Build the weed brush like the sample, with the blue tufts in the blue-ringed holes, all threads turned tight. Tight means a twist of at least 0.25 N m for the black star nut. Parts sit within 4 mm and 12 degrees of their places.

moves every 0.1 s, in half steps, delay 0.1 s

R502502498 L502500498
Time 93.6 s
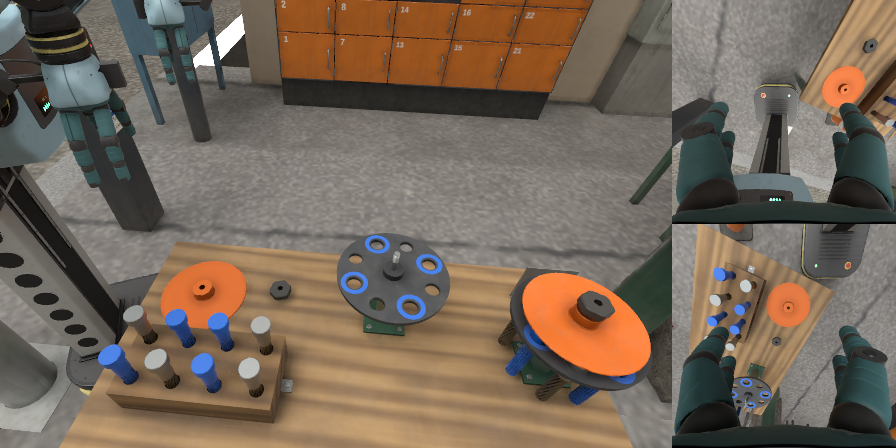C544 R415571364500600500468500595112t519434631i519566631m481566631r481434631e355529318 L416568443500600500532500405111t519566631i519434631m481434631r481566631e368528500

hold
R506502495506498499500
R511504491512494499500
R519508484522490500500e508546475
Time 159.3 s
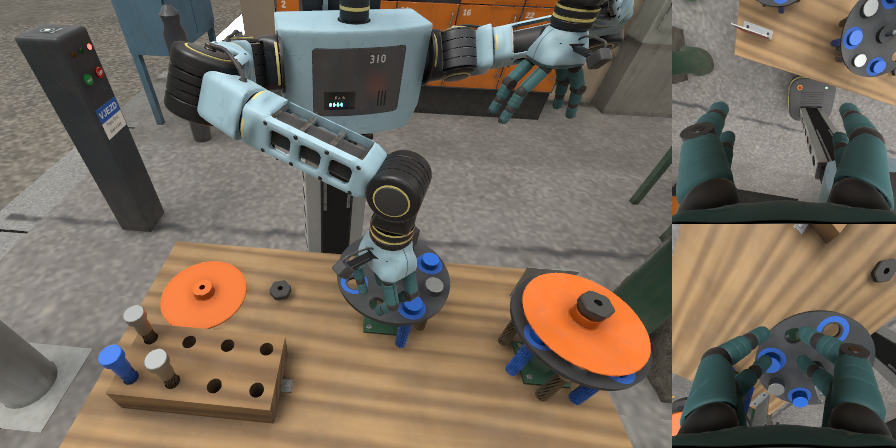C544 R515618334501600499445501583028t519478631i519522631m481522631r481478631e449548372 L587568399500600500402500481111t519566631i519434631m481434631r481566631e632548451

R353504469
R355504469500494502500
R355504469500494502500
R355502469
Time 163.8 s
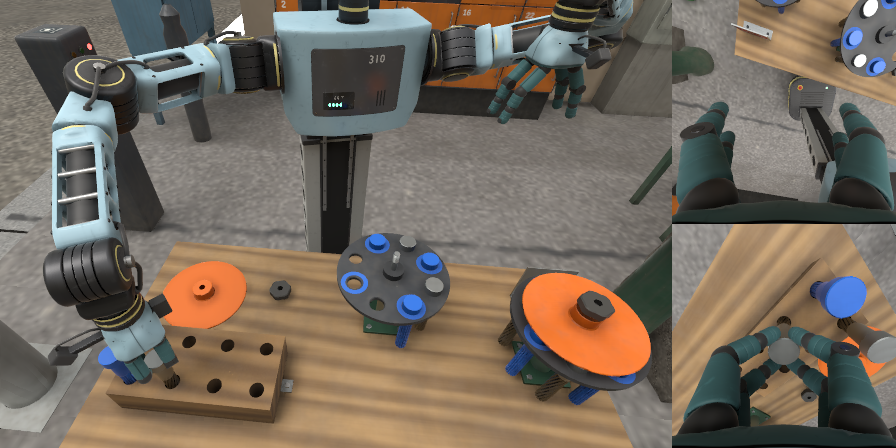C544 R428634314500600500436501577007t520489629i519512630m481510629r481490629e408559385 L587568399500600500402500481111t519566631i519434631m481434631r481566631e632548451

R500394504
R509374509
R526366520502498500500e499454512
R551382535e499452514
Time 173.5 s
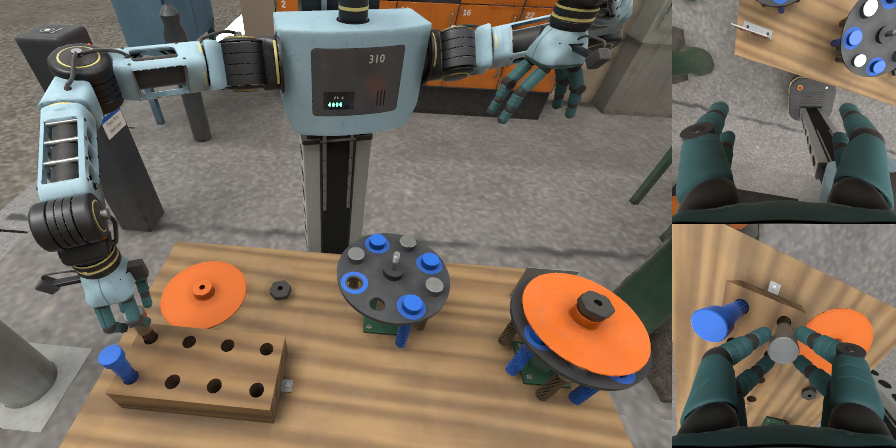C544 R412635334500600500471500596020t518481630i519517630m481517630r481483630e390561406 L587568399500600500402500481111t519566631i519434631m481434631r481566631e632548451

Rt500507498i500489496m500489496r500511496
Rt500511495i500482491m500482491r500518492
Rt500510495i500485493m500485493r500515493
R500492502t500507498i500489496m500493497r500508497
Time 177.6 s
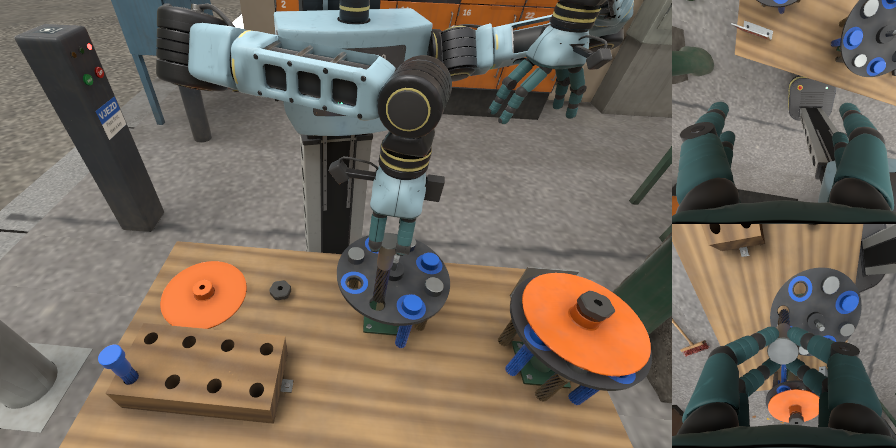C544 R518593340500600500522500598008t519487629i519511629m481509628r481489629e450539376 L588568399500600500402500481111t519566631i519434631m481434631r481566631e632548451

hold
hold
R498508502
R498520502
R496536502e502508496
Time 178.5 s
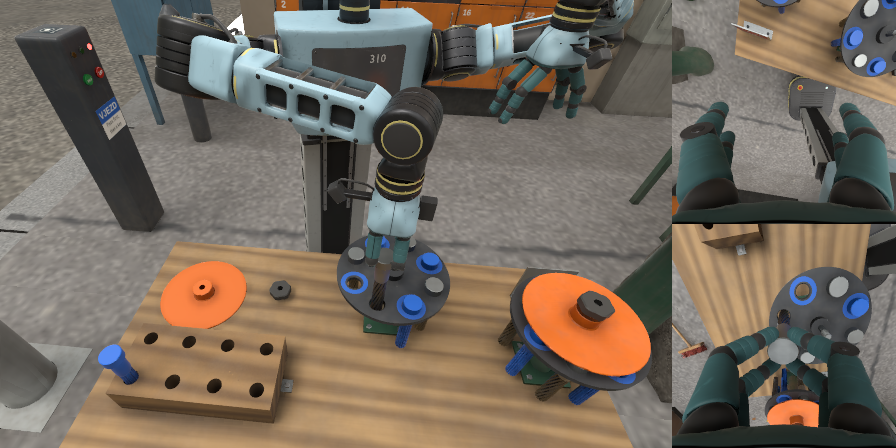C544 R518603340500600500522500598008t519487629i519511629m481509628r481489629e450541375 L587568400500600500402500481111t519566631i519434631m481434631r481566631e632548451

R498616504
R496608504
R496592504
R496570504
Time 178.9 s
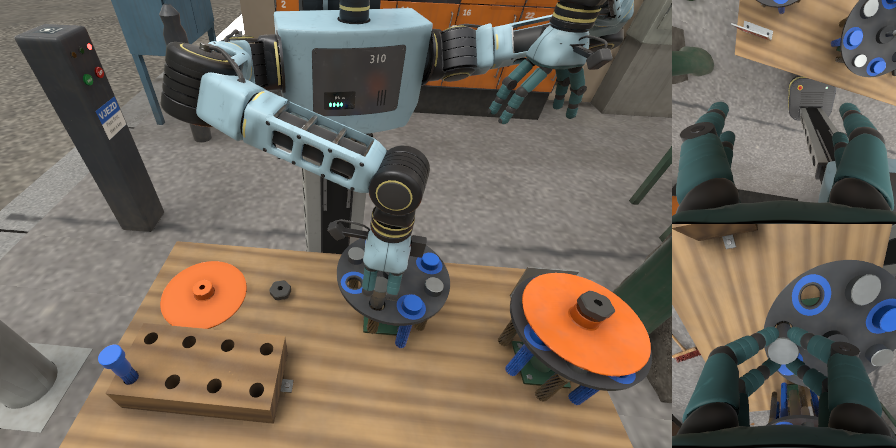C544 R518621340500600501522499598008t519487629i519511629m481509628r481489629e451549372 L588568399500600500402500481111t519566631i519434631m481434631r481566631e632548451

R498548504
R498528502
hold
hold
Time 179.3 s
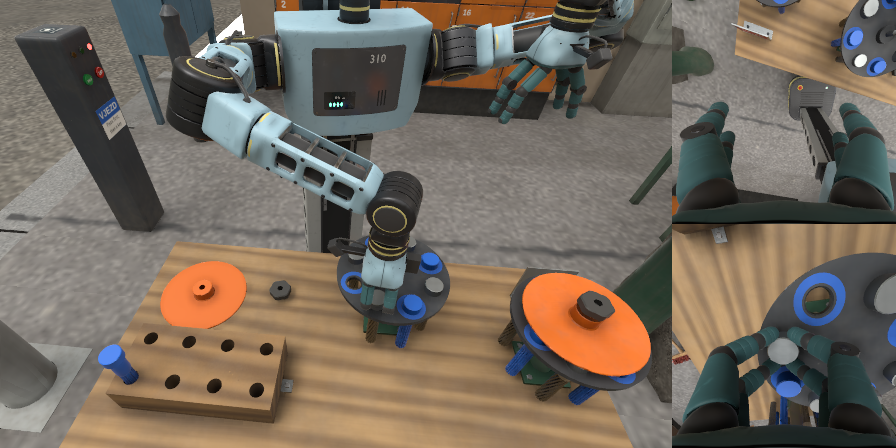C544 R518630340500600500522500598008t519487629i519511629m481509628r481489629e451553371 L588568399500600500402500481111t519566631i519434631m481434631r481566631e632548451

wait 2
R498498502t499507497i500487493m500488494r500513494
Rt499500500i500496498m500498499r500503499
Rt499493502i500507501m500509502r500493502
Rt499491502i500510502m500512503r500489502
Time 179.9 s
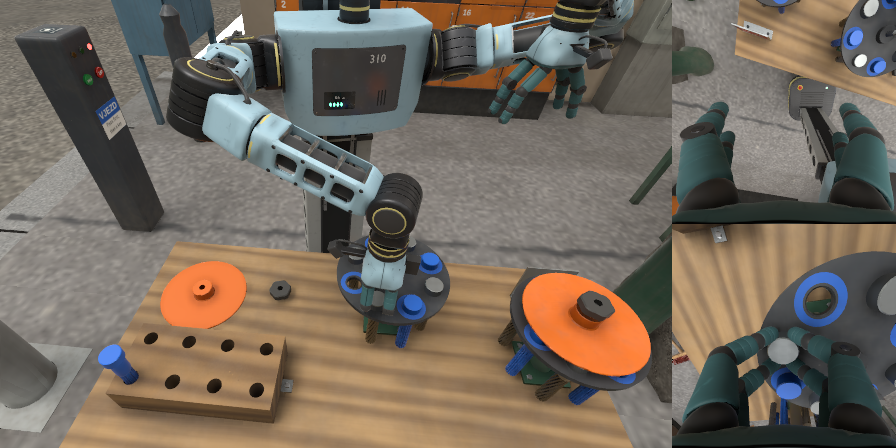C544 R518630340500600500522500598010t519486629i519512629m481510629r481488629e451554371 L588568399500600500402500481111t519566631i519434631m481434631r481566631e632548451

R496498502t500491502i500511502m500513503r500489502
Rr500492501
Rt500499500i500503500m500503500r500497500
hold
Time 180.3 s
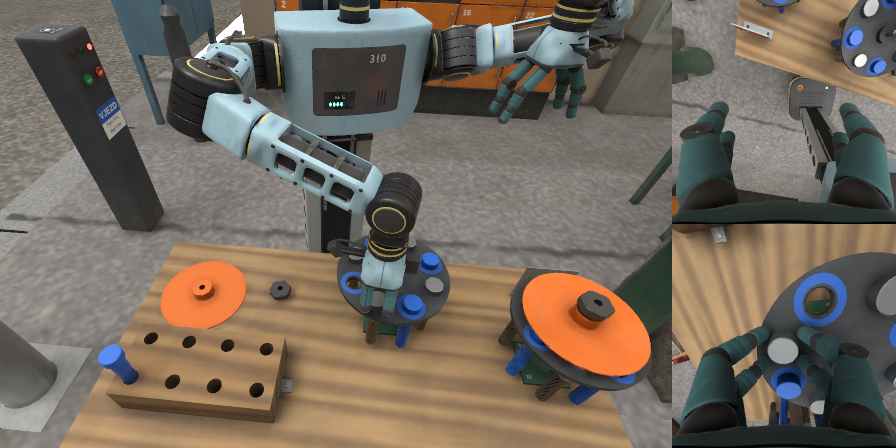C544 R518630340500600500522500598029t519477631i519522631m481523631r481477631e451553371 L588568400500600500402500481111t519566631i519434631m481434631r481566631e632548451

R498486502i500499500r500501500
R498464502
R482444498500502500500
R453434492500506500500
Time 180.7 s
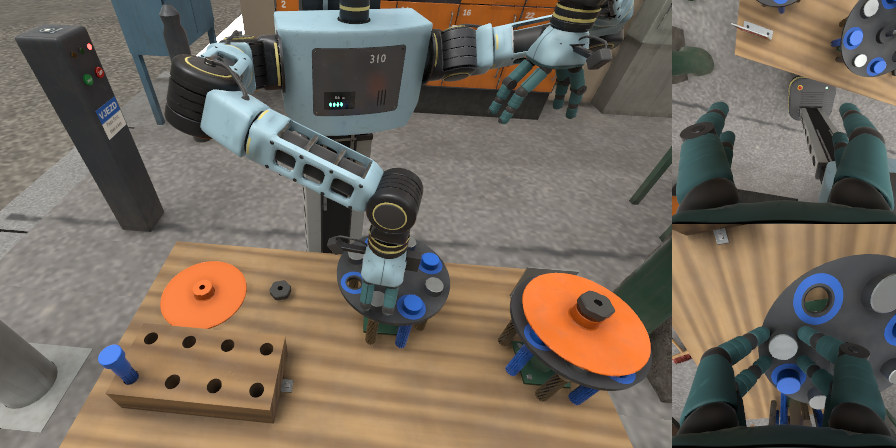C544 R518627340500600500522500598028t518478631i519522631m481522631r481478631e451553371 L588568399500600500402500481111t519566631i519434631m481434631r481566631e632548451

R418442483500508500500
R390464478500512500500
R373484475500512500500e407488519
R365496472500514500500e404494525
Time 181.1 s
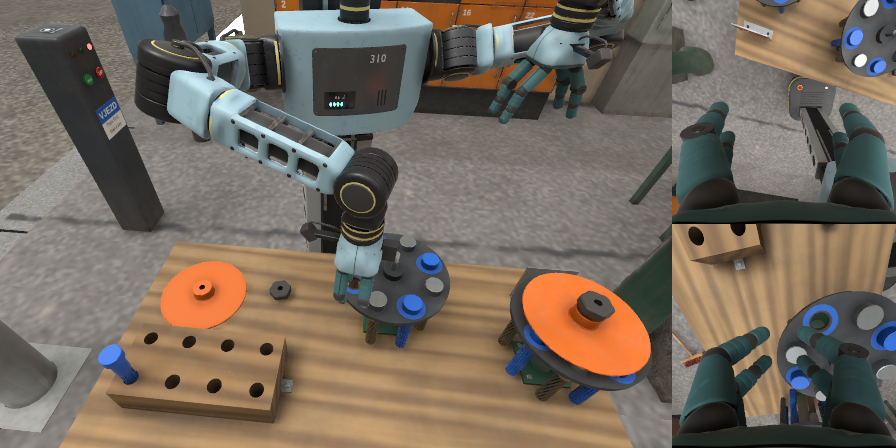C544 R505619337500600500527500596028t518478631i519522631m481522631r481478631e441548373 L587568400500600500402500481111t519566631i519434631m481434631r481566631e632548451

R363500472500514500500
R363500472500514502500
R363502472500514502500
R363502472500514502500
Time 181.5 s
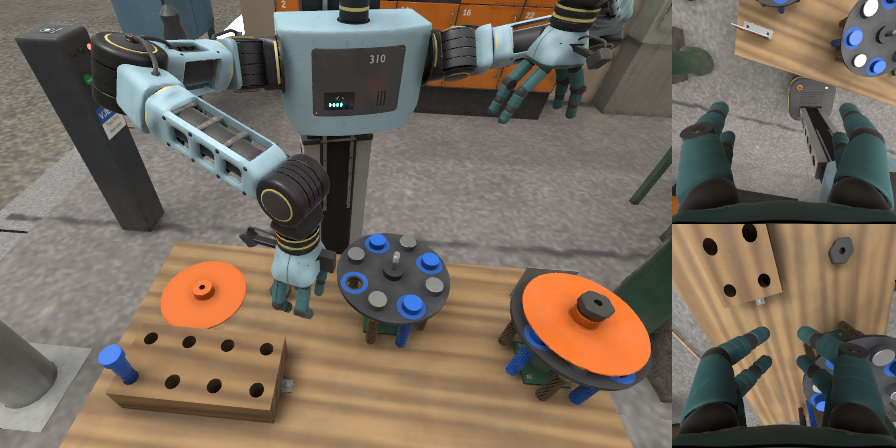C544 R483619332501600500534500594028t518478631i519522631m481522631r481478631e425548377 L587568399500600500402500481111t519566631i519434631m481434631r481566631e632548451

R363502472500514500500
R363502472500514502500
R365502472500514502500e445514535
R365502472500514502500e455508532
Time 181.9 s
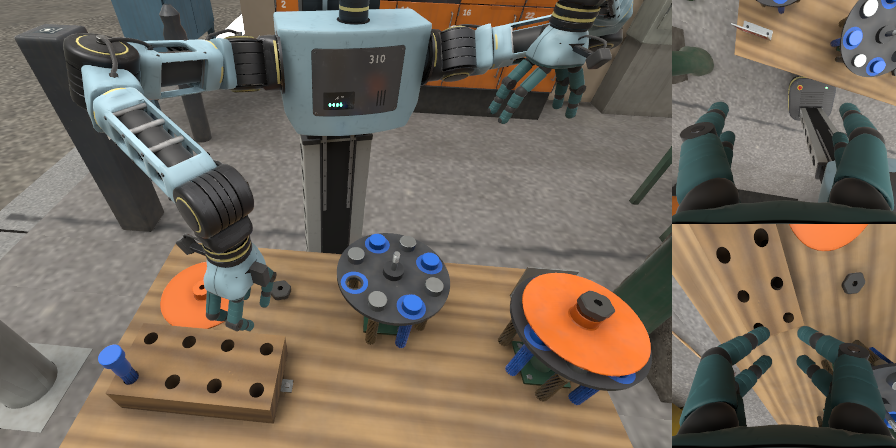C544 R461619327501600500541500591028t518478631i519522631m481522631r481478631e412550384 L587568399500600500402500481111t519566631i519434631m481434631r481566631e632548451

R365502472500514502500
R365500472500516500500
R363502474500514500500
R363502474500514502500
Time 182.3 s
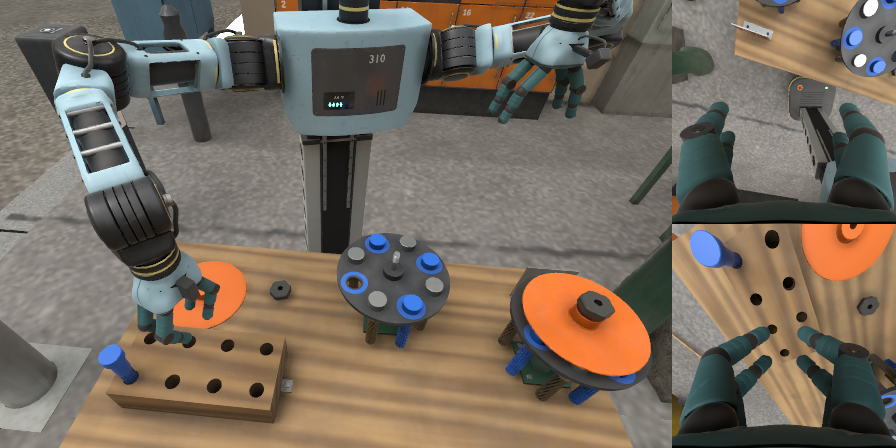C544 R439620322501600500549499587028t518478631i519522631m481522631r481478631e405552389 L587568399500600500402500481111t519566631i519434631m481434631r481566631e632548451

R365506474500514502500
R369516472498514502500
R390536478498512502500
R422560485498508502500
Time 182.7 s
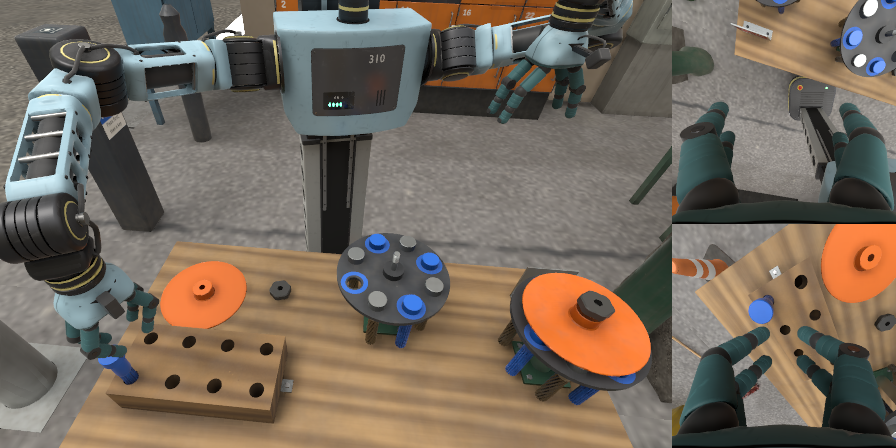C544 R417622317501600500555499583028t518478631i519522631m481522631r481478631e401555392 L587568399500600500402500481111t519566631i519434631m481434631r481566631e632548451

R457570492
R482566496
R496548498
R500528502
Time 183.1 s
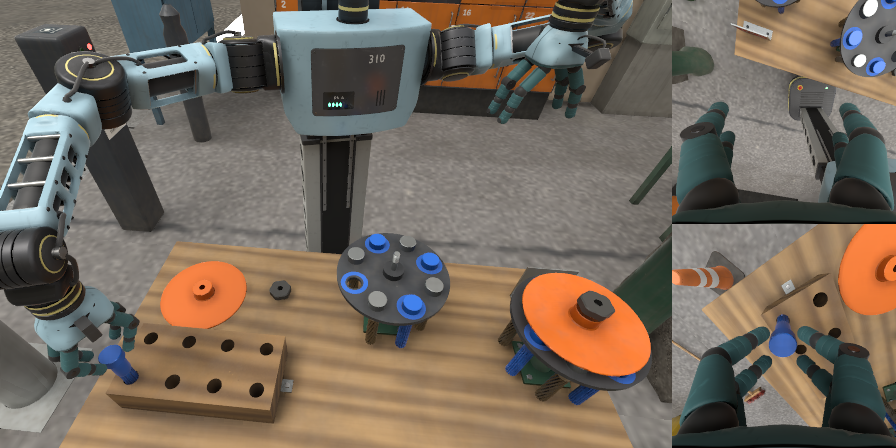C544 R410632316501600500558499582028t518478631i519522631m481522631r481478631e402559390 L587568399500600500402500481111t519566631i519434631m481434631r481566631e632548451

hold
hold
hold
hold
hold
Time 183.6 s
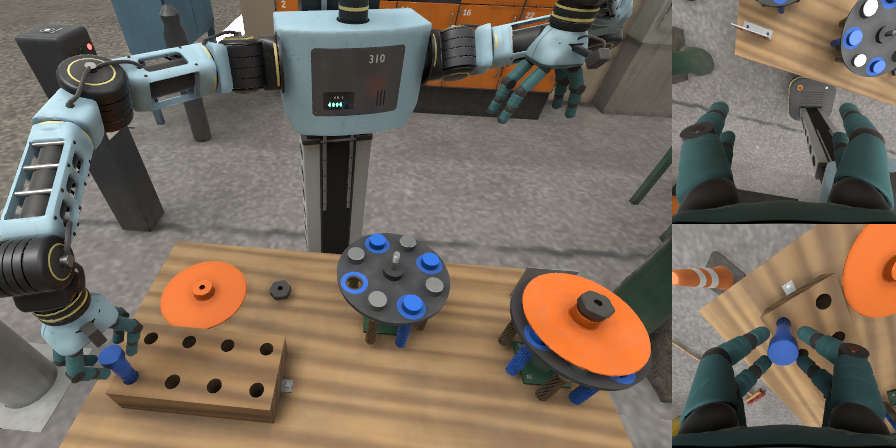C544 R409635316500600500558500582028t518478631i519522631m481522631r481478631e402561390 L587568399500600500402500481111t519566631i519434631m481434631r481566631e632548451

hold
R504496502
hold
hold
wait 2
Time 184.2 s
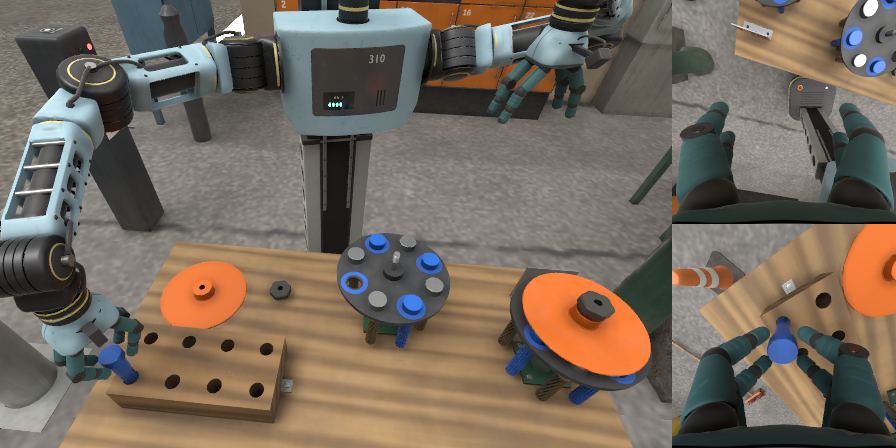C544 R410634316500600500558500582028t518478631i519522631m481522631r481478631e402561390 L587568399500600500402500481111t519566631i519434631m481434631r481566631e632548451

Rt500502500i500498500m500497500r500503500
Rt500506499i500491498m500491498r500509498
R500498502t500510500i500490500m500490500r500510500
Rt500503499i500495499m500495499r500505499
Rt500508497i500488496m500488496r500512496
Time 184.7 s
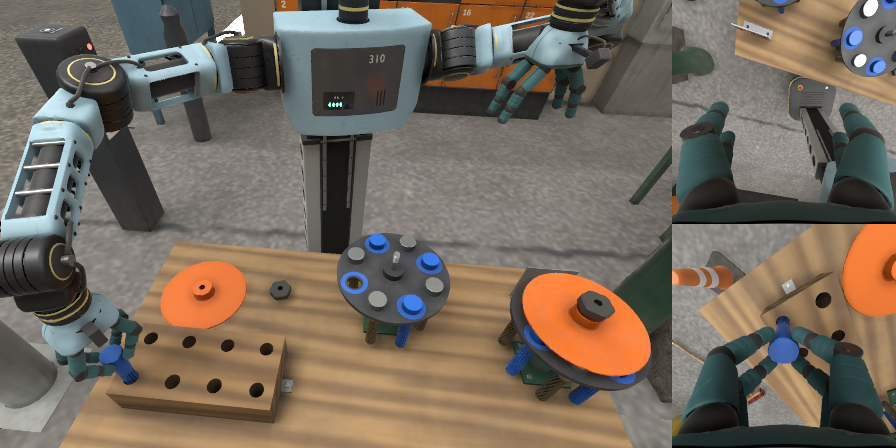C544 R410634315500600500558500582014t518485631i519515630m481515630r481485631e402561390 L587568399500600500402500481111t519566631i519434631m481434631r481566631e632548451

Rt500512494i500481491m500481491r500519491
Rt500512495r500519491
R500494502r500517492
R500474502i500483492m500485493
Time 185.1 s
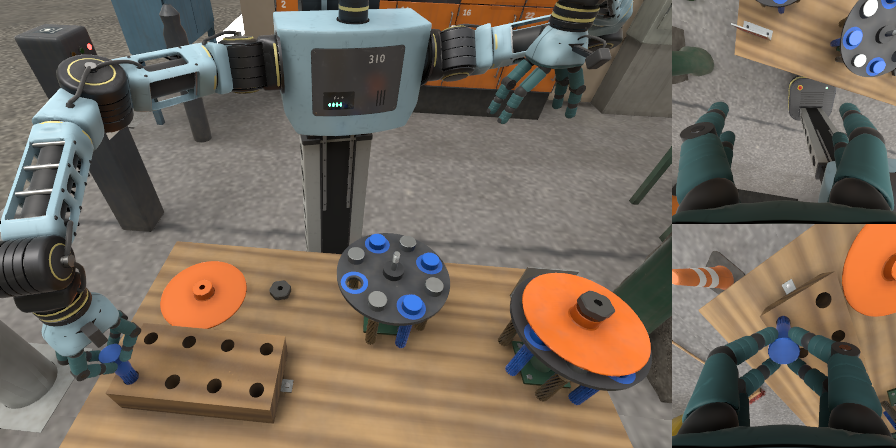C544 R410634315500600500558500582009t519487629i519512629m481511629r481489629e402561390 L587568399500600500402500481111t519566631i519434631m481434631r481566631e632548451

R500446502e500478502
R500412504
R504384504
R519372510500502500500
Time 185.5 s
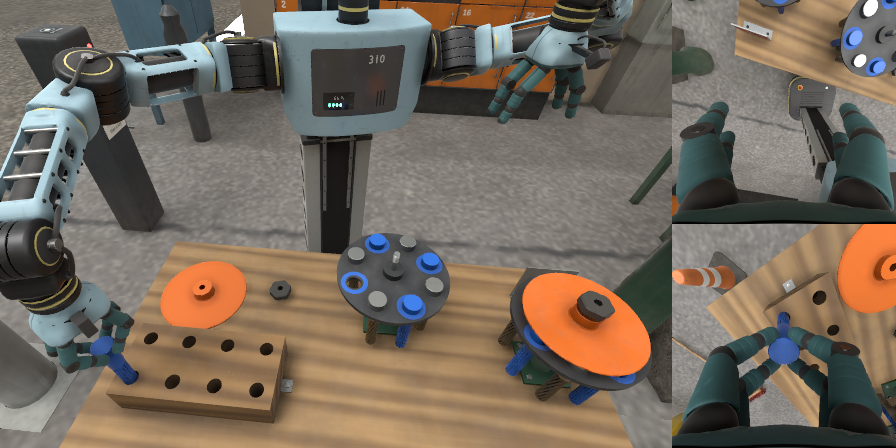C544 R410625315500600500558500582009t519487629i519512629m481511629r481489629e402558391 L587568399500600500402500481111t519566631i519434631m481434631r481566631e632548451

R538374517502506500500
R571400528502508500500
R598426539502512500500
R619452545500514500500e503472506
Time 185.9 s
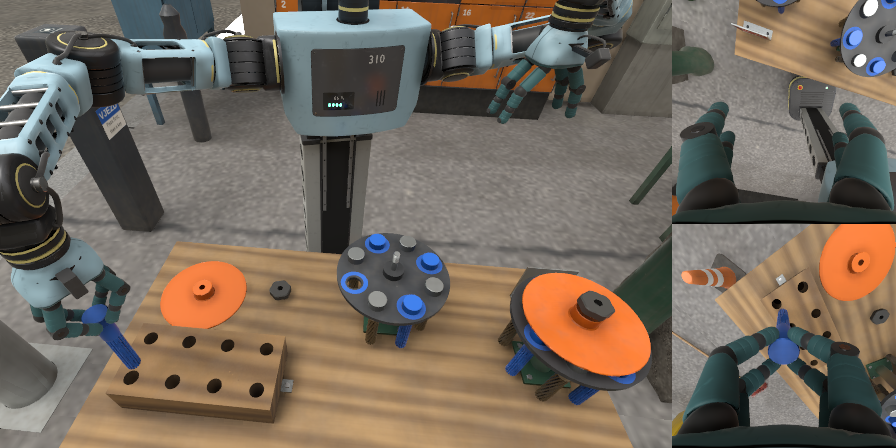C544 R417607318500600500560500580007t519488629i519511629m481511629r481489629e401552393 L587568399500600500402500481111t519566631i519434631m481434631r481566631e632548451

R627464549500514500500
R631472552502514500500
R633474552502514500500
R633474552502514498500
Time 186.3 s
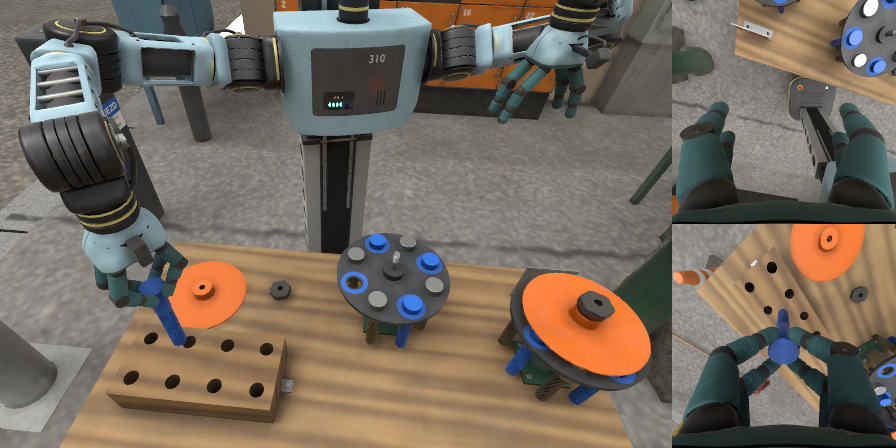C544 R437601325500600499566501575007t519488629i519511629m481511629r481489629e401548394 L587568399500600500402500481111t519566631i519434631m481434631r481566631e632548451

R633476552502516498500
R633476552502516498500e542468476
R633476552500516498500e550464473
R633476552500514498500
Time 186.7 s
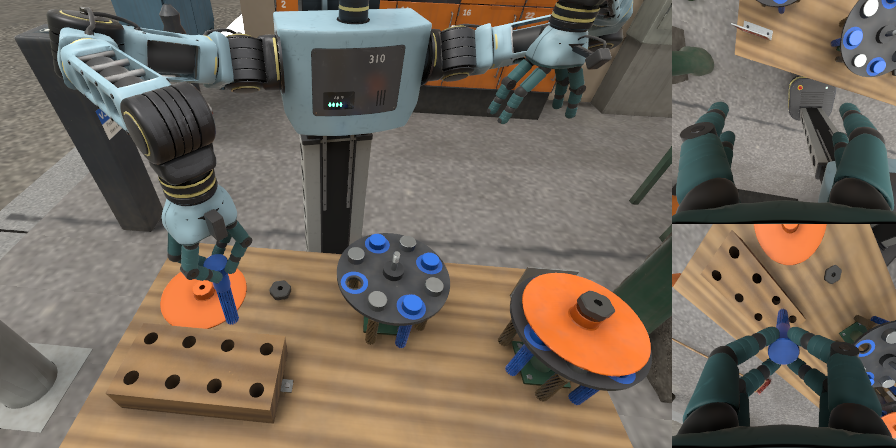C544 R458597333500600500573500569007t519488629i519511629m481511629r481489629e406544391 L587568399500600500402500481111t519566631i519434631m481434631r481566631e632548451

R633476552502514498500
R633476552502514498500
R633476552502514498500
R631476552500516498500
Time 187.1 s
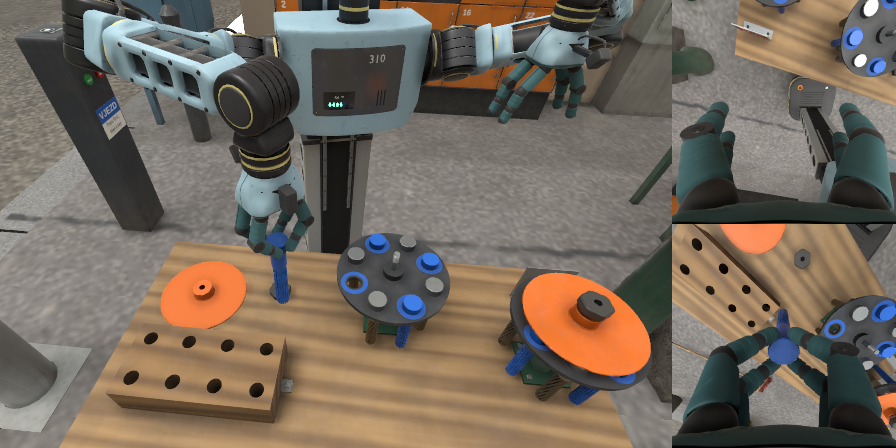C544 R480593341500600500578501563007t519488629i519511629m481511629r481489629e416538386 L587568399500600500402500481111t519566631i519434631m481434631r481566631e632548451

R631476552500516498500e590466478
R627482551502514498500e593470481
R615492546502512498500
R581508533
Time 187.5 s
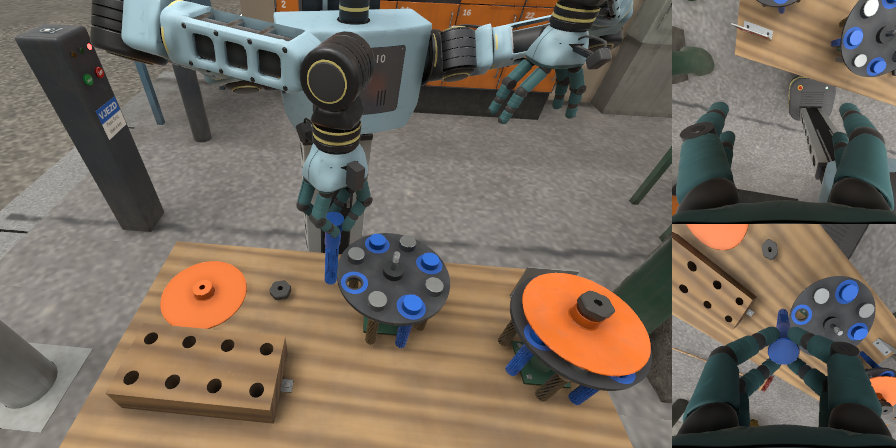C544 R500589348499600500583501556007t519488629i519511629m481511629r481489629e430532382 L587568399500600500402500481111t519566631i519434631m481434631r481566631e632548451

R546524520500506498500
hold
R503514506
hold
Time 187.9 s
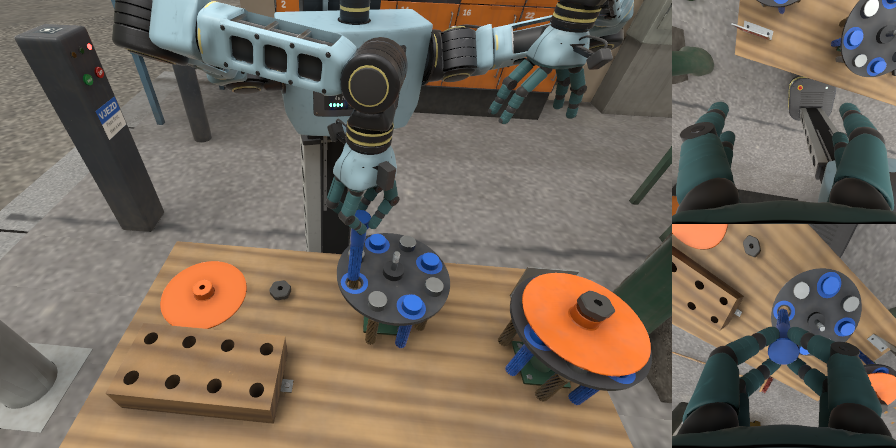C544 R509592351500600500585500553007t519488629i519511629m481511629r481489629e438531381 L588568399500600500402500481111t519566631i519434631m481434631r481566631e632548451

hold
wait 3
R496500500
hold
hold
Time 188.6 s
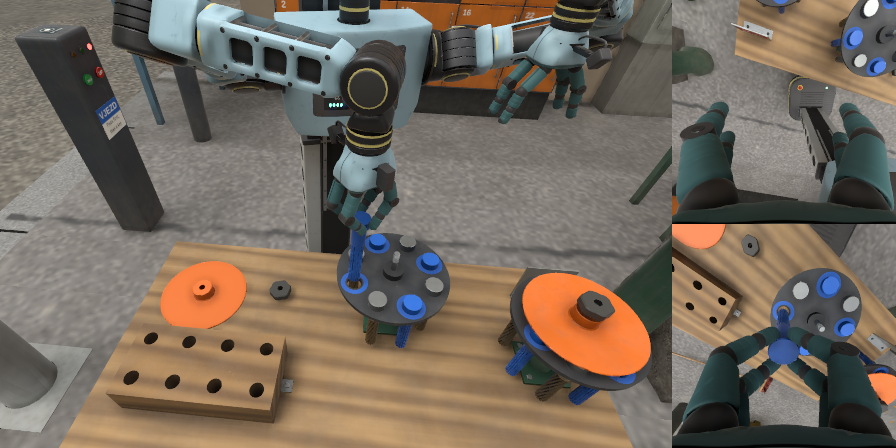C544 R509593352500600500585500553007t519488629i519511629m481511629r481489629e438532380 L587568399500600500402500481111t519566631i519434631m481434631r481566631e632548451

R496500502
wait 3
R500508502
R502520502
R502538502
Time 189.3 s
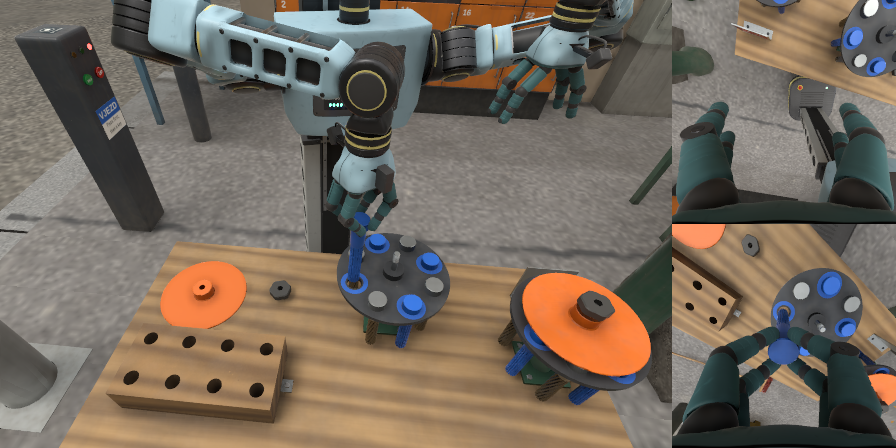C544 R509594352500600500585500553007t519488629i519511629m481511629r481489629e437532380 L587568400500600500402500481111t519566631i519434631m481434631r481566631e632548451

R500552502
R498574502
R496594502
R496610502
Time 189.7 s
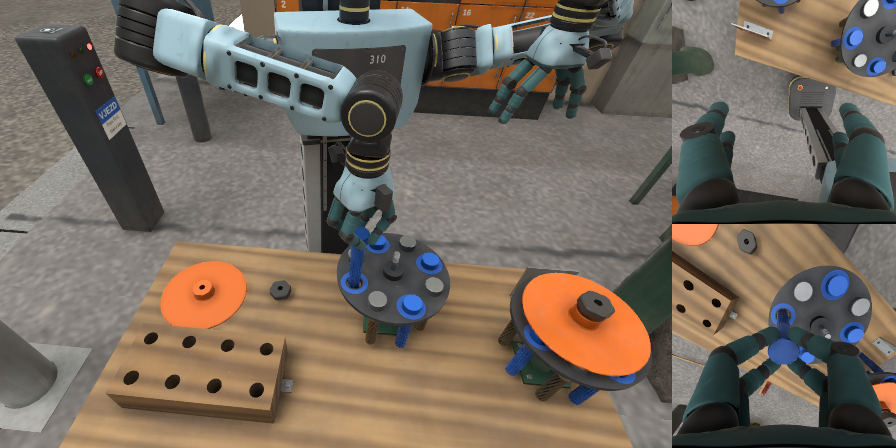C544 R509603351500600500585500553007t519488629i519511629m481511629r481489629e438535379 L587568399500600500402500481111t519566631i519434631m481434631r481566631e632548451

R494616503
R496608502
R496594502
R496572504
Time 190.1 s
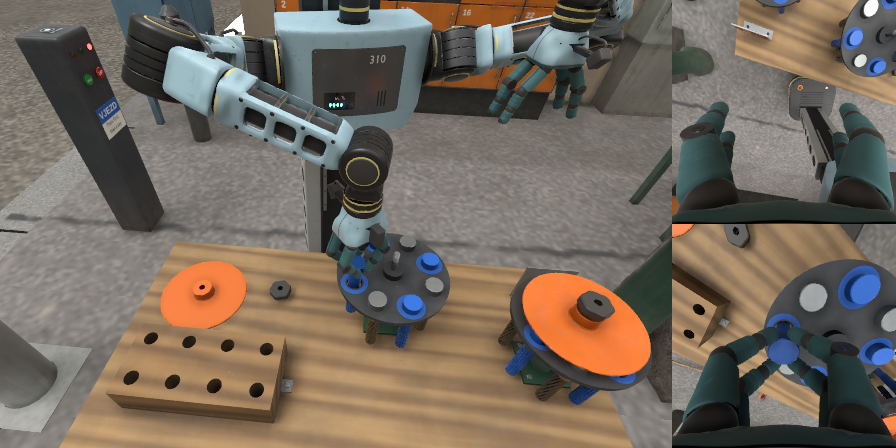C544 R509621351500600500585500553007t519488629i519511629m481511629r481489629e439542375 L587568399500600500402500481111t519566631i519434631m481434631r481566631e632548451

R496550504
R496530504
hold
hold
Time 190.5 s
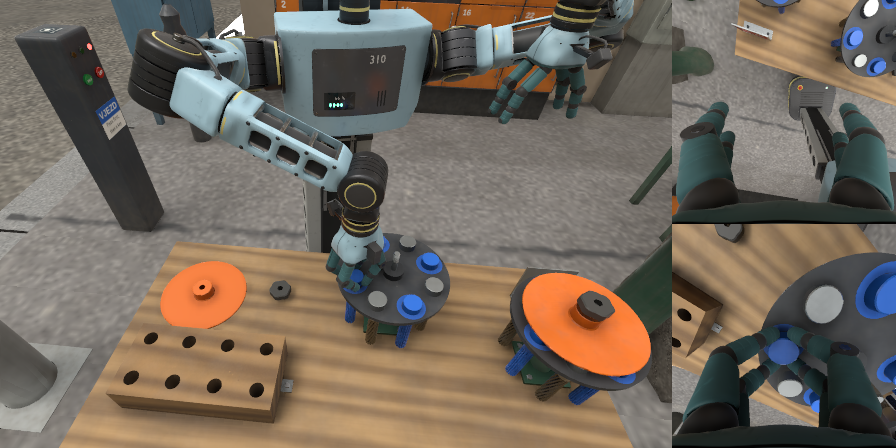C544 R509630352500600500585500553007t519488629i519511629m481511629r481489629e441546374 L588568399500600500402500481111t519566631i519434631m481434631r481566631e632548451

Rt499504499i500490496m500491496r500510496
R498498502t499506498i500488495m500489495r500512495
Rt499507497i500486493m500487494r500514493
Rt499506497i500488494m500489495r500512494
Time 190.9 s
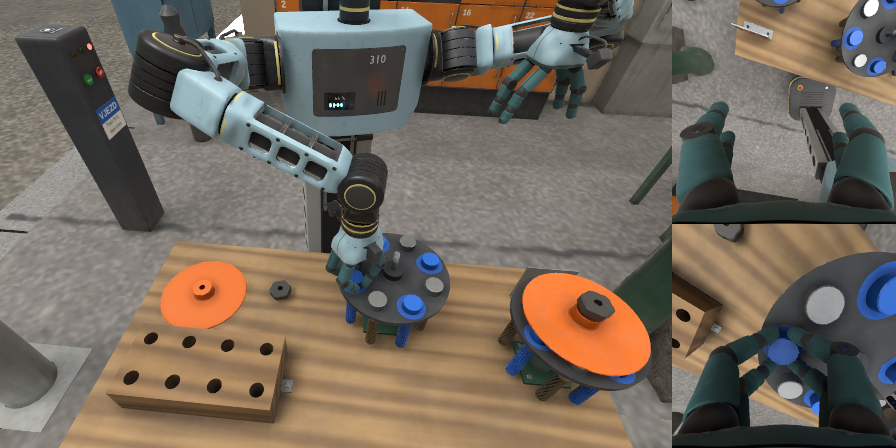C544 R509630352500600500585500553007t519488629i519511629m481511629r481489629e441546374 L588568399500600500402500481111t519566631i519434631m481434631r481566631e632548451

Rt499500500i500497498m500497499r500503498
Rt499493502i500507501m500507501r500493501
Rt499491502i500511502m500511502r500490502
Rt500491502i500511502m500512502r500489502
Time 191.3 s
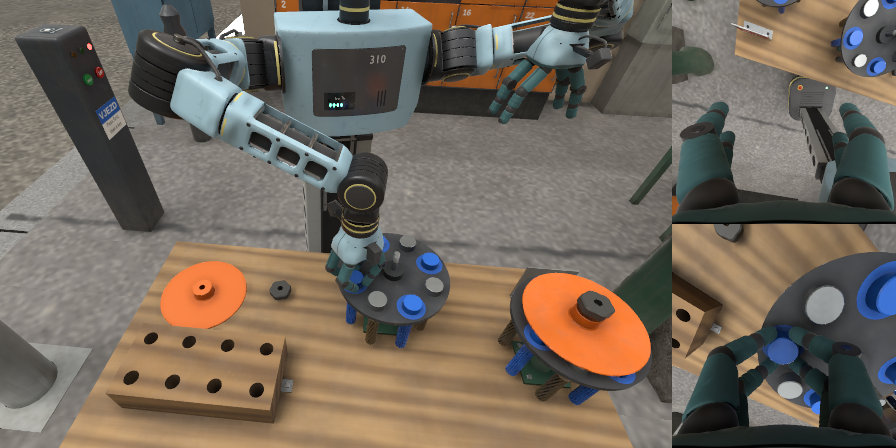C544 R509630352500600500585500553014t519484630i519514630m481514630r481485630e441546374 L587568399500600500402500481111t519566631i519434631m481434631r481566631e632548451

Rm500508501r500492501
Rt500498500i500502500m500503500r500497500
hold
R498488502t500501500m500499500r500501500
R498464502
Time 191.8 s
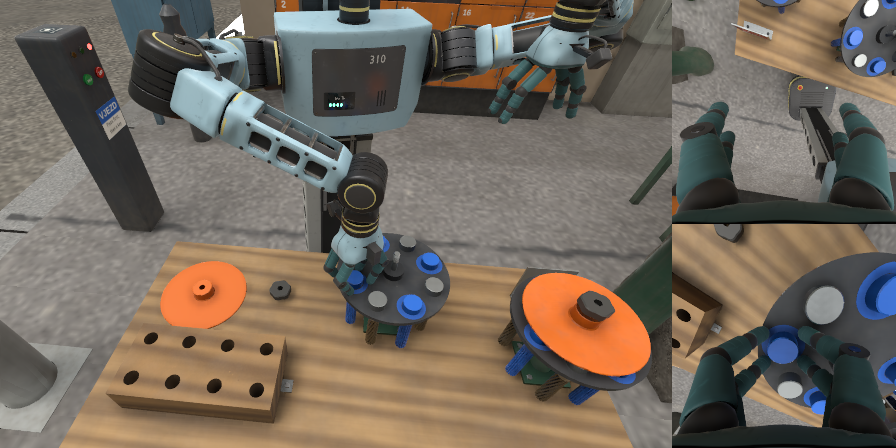C544 R509630352500600500585500553029t519477631i519522631m481523631r481477631e441546374 L587568399500600500402500481111t519566631i519434631m481434631r481566631e632548451

R482446506500498500500e479472512
R455440510e454466520
R423460519500496500500t500491500i500509500m500509500r500491500
R396490526500494500500
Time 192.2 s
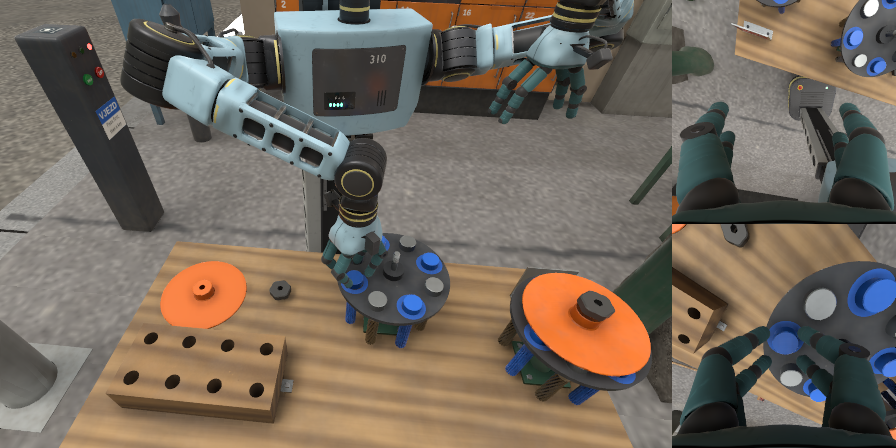C544 R506623352500600500585500553028t519478631i519522631m481522631r481478631e437542375 L588568399500600500402500481111t519566631i519434631m481434631r481566631e632548451

R380518529500494500500r500493500
R372534532502494500500
R371540534502494500500e384544551
R371540534502494502500e383562559
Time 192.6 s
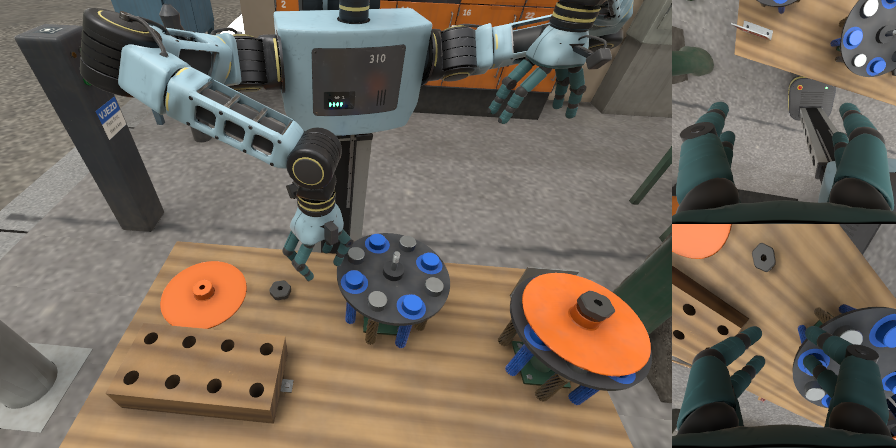C544 R489624356501600499583500556045t519469631i519530631m481531631r481470631e421542381 L587568399500600500402500481111t519566631i519434631m481434631r481566631e632548451

R371542534500494502500e380576573
R371542534500494502500e387578587
R371542534500494502500e397576600
R369542534500494502500e412574609
